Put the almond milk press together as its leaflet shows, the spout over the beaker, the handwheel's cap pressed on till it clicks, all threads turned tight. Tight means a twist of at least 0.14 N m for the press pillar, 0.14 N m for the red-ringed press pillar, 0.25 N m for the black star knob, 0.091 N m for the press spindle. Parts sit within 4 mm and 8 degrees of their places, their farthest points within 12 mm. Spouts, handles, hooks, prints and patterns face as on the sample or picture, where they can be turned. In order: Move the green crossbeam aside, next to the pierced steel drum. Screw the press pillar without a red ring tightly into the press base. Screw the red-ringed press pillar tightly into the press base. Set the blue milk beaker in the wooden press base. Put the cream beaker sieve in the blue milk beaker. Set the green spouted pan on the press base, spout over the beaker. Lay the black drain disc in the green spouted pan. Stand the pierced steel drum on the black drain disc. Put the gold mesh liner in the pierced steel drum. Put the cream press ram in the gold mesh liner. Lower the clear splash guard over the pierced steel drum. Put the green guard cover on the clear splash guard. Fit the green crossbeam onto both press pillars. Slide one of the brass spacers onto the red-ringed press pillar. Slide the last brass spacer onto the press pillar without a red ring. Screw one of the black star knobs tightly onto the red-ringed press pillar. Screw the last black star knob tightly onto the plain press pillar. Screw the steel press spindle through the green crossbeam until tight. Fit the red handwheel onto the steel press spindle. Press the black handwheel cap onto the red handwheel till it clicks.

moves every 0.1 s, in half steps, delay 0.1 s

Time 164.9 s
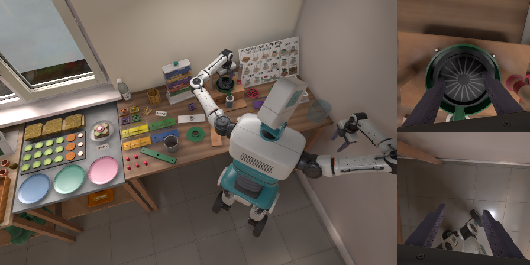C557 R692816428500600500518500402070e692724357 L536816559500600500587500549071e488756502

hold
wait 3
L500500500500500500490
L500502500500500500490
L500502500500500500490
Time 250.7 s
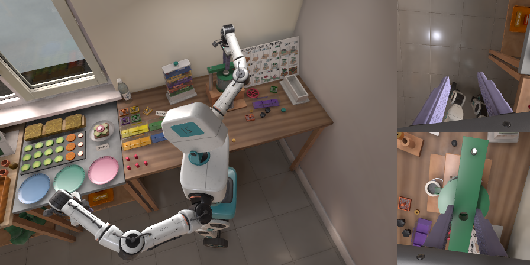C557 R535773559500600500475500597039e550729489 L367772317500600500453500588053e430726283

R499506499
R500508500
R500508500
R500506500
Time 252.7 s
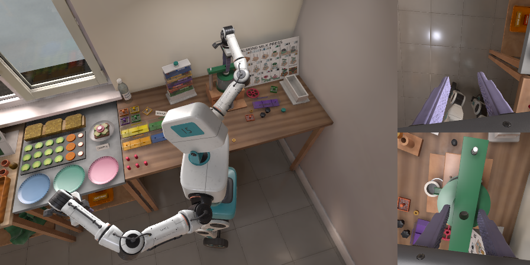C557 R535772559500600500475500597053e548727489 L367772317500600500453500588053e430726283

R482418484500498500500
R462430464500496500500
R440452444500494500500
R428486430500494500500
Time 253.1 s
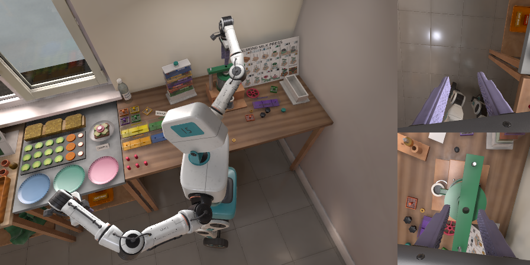C557 R531757555500600500473500596053e544721488 L367772317500600500453500588053e430726283

R425518427500494500500
R429546432499494501500
R432562438
R436574442499496501500
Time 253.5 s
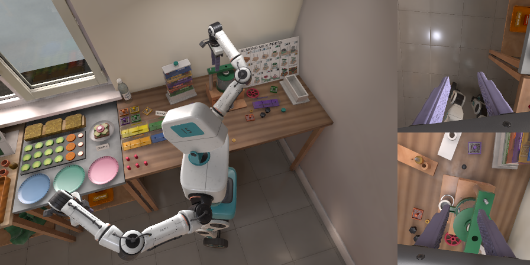C557 R515759540501600501469500595053e551720481 L367772317500600500453500588053e430726283

R440580444499494501500
R443582447e522540507
R448580450498496504500e519550518
R459566461e511538515
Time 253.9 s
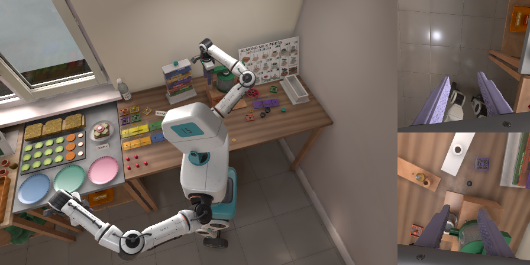C557 R502776528501600501466500594053e557726480 L367772317500600500453500588053e430726283

R470546473499498501500
R484524485
hold
hold
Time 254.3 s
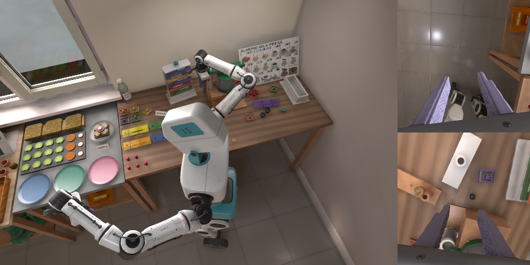C557 R495786522500600500464500593053e558731482 L367772317500600500453500588053e430726283

hold
hold
hold
B495500494
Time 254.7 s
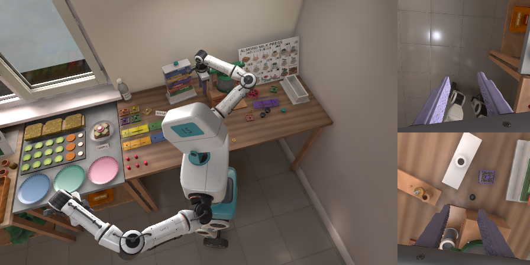C557 R495786522500600500464500593053e558731482 L367772317500600500453500588053e430726283

B487500483
R503500500 B478501470
R506500500 L506496503 B470501458
R506500500 L503498503 B462502448
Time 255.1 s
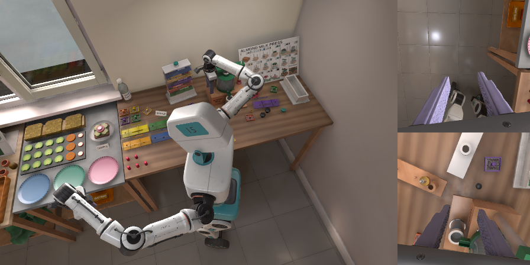C557 R511786521500600500470500595053e568731479 L370772325500600500459500591053e431726286

B456502440
B451503433
L500498500 B448503428
B445504425
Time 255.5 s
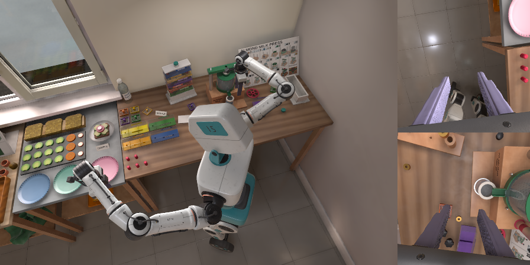C557 R559787514500600500489500599053e604731463 L383772349500600500477500597053e434726298

R501500499 L500500500 B444504424
B445504425
B448504428
B452503433
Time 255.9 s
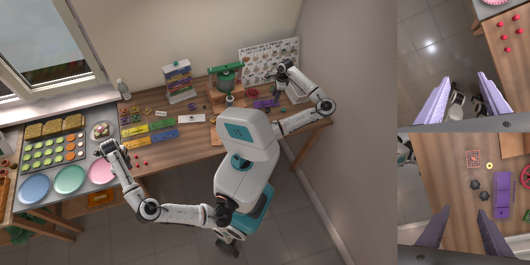C557 R614787493499600500512500599053e645732433 L404771374500600500500500600053e442726312

R497498500 B457503440
B463502449
B471501460
R496500501 L496502498 B479500471
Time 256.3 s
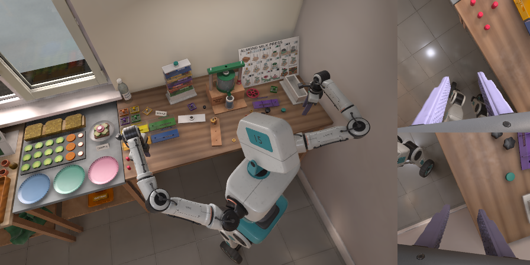C557 R653786468499600500530500595053e676732398 L425771389500600500518500598053e452726323

B488500483
R494500503 L496502498
hold
R497500503
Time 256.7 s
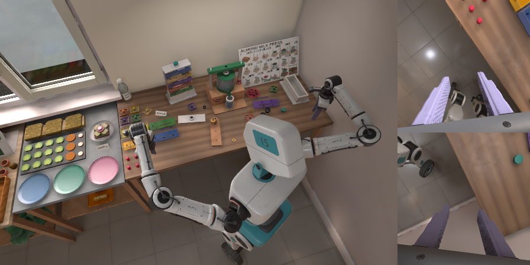C557 R658786463500600500533500594053e680731392 L428771391499600500521500598053e454726324

hold
hold
hold
hold
R473508497500498500489
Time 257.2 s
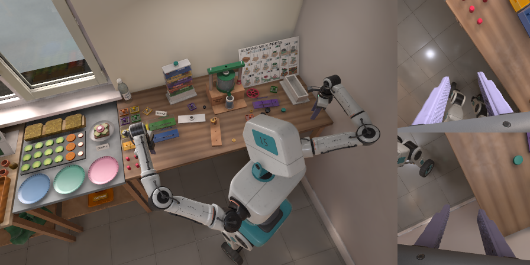C557 R658786464500600500533500594053e680731393 L428771391500600500521500598053e453726324

R445520496500496500500
R420528495500496500500e509522533
R405532495500494500500e509528549
R400534494500492500500
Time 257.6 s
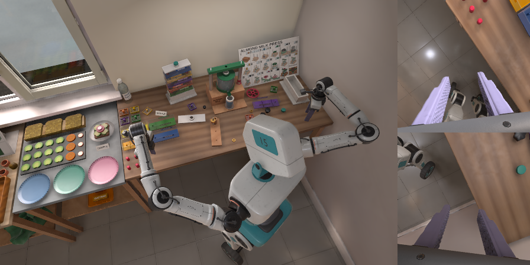C557 R647790463500600500531500595053e680733397 L427772391500600500521500598053e453726324

R397534494499494501500
R397534494500494503500
R397536494500494503500
R397536494500494503500
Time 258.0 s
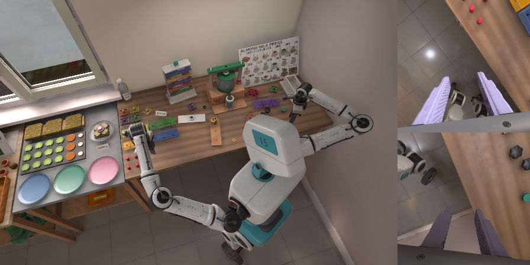C557 R622799462501600500526500597042e678734415 L427772391500600500521500598053e453726324

R397536494500492503500
R397534494499492501500
R400534494500494500500e447582625
R412530496501494501500e440618615
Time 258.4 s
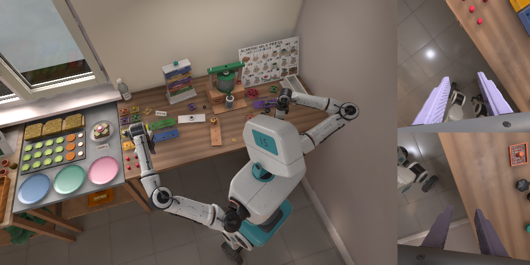C557 R602805461501600500521500598042e672740434 L428772391500600500521500598053e453726324

R427526497500496503500
R431524496500496503500e413638577
R420528495499496501500e397612565
R404532493500494500500e391574556
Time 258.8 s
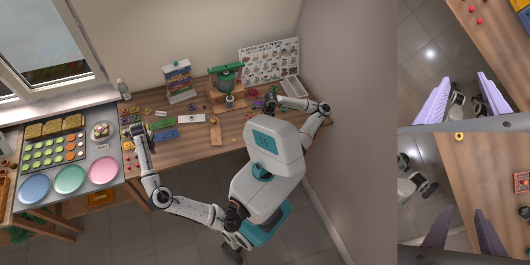C557 R585812460500600500517500598042e656769456 L428771391500600500521500598053e453726324

R397536491501492499500e392538548
R398538493500492500500e405516536
R400544494500494503500e415504526
R404550493500494503500e423498519
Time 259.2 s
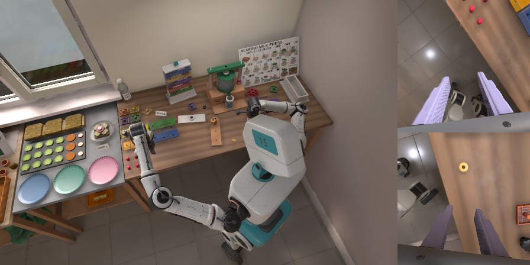C557 R561820459501600500512500599042e628780468 L427771391500600500521500598053e453726324

R421556494501494501500e443490515
R441558497500496503500e460496507
R469552499500498503500
R490540498
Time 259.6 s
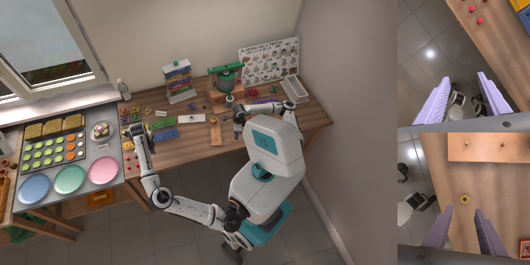C557 R546831458501600500509500600042e618779470 L427772391500600500521500598053e453727324

R499522499
R500508500
hold
hold
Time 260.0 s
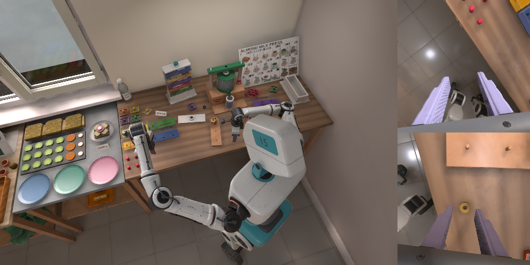C557 R545836458500600500509500600042e618781469 L428772391500600500521500598053e453727324

R500518503
R501536504
R501540504499500501500
R501534501
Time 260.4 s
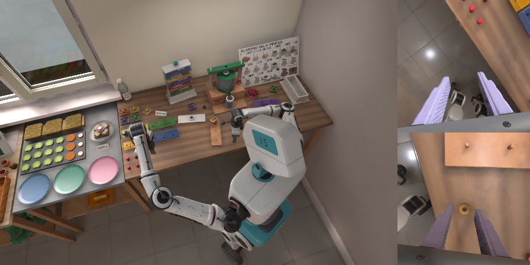C557 R545840458500600500508500600042e619782469 L428772391500600500521500598053e453727324

R499520501
hold
hold
R500500500500500500476
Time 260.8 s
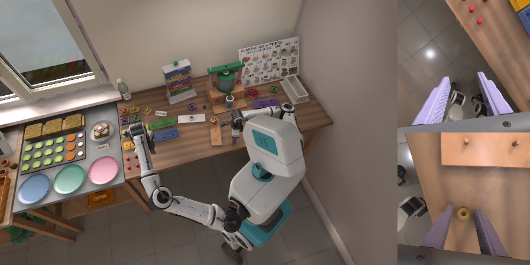C557 R545845458500600500508500600042e619784468 L428772391500600500521500598053e453727324

hold
hold
hold
hold
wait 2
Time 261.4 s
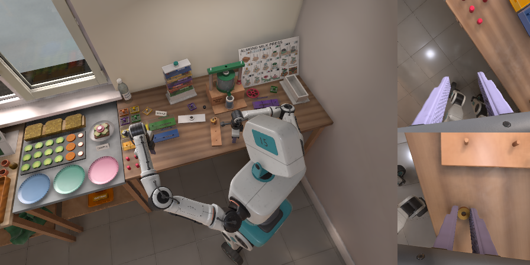C557 R545845458500600500508500600022e619784468 L428772391500600500521500598053e453727324

hold
R500488500500500500494
R500472500
R500448500
R500424500
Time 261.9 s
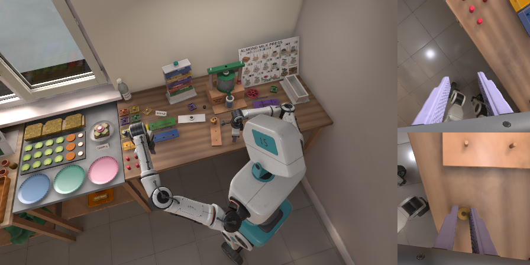C557 R545841458500600500508500600022e619783469 L428772391500600500521500598053e453727324

R501410499
R501406499e485446511
R500424500e494436511
R500446500e498448507
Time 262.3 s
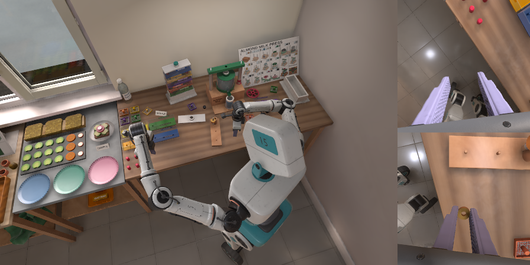C557 R545821458499600500508500600022e617775471 L428771391500600500521500598053e453726324

R500474500
R501492501
hold
hold
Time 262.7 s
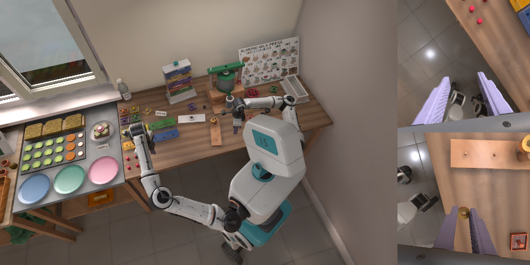C557 R545816458500600500508500600022e617768472 L428772391500600500521500598053e453726324

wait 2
B503500500
B512500498
B524500495
B537500492
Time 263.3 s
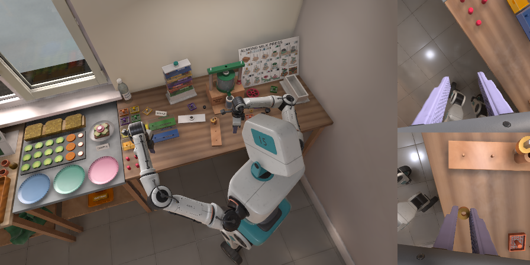C557 R544816460499600500509500600022e616768473 L426771393499600500522500598053e452726326

B547499490
B555499488
B560499487
B563500487
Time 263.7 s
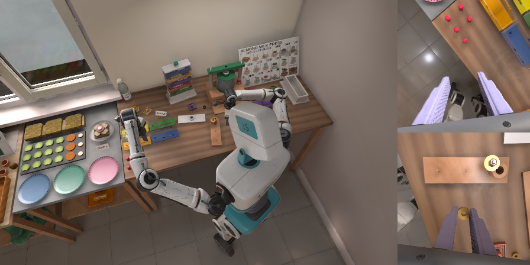C557 R533816478500600500512500599022e606768486 L413771414500600500525500597053e438726343

B563500487
B560499487
B554499488
B546499490
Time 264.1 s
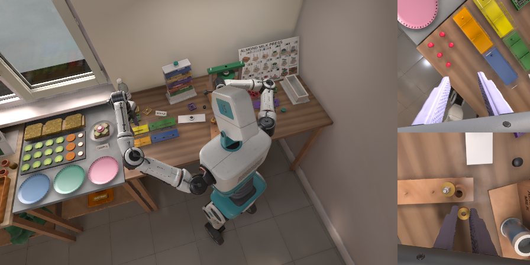C557 R519817499500600500516501599022e593768505 L397772441500600500529500596053e420726369

B537500492
B525500495
B512500497
B504500494
